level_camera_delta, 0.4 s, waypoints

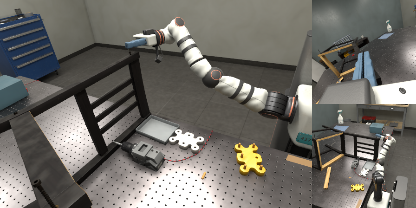R -132 260 808, -82 -5 -57, -57 16 80, 3. Camera 627, -5 56 82, 100 10 0

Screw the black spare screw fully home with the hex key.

R502503501498495504497
